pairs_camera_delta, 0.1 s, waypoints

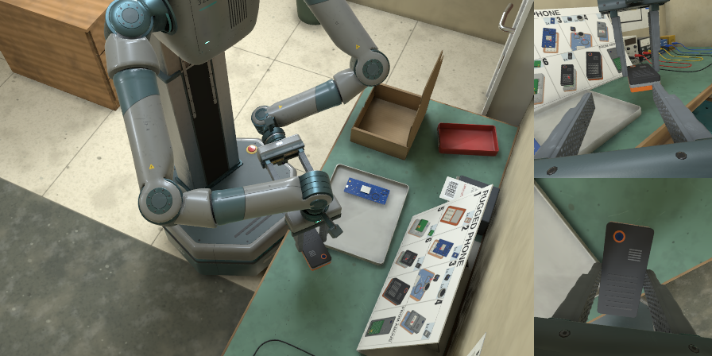R 114 164 1503, 3 53 85, -91 36 -19, 57. L 93 35 1588, 38 79 -48, -93 33 -18, 80. Camera 1428, -4 -56 -83

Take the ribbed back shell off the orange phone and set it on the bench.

R: position x=+5 y=-43 z=+12 rotation rx=+0.6 ry=-0.2 rz=+0.8 grip=-10 | L: position x=+10 y=+55 z=-26 rotation rx=+0.4 ry=+0.6 rz=+0.1
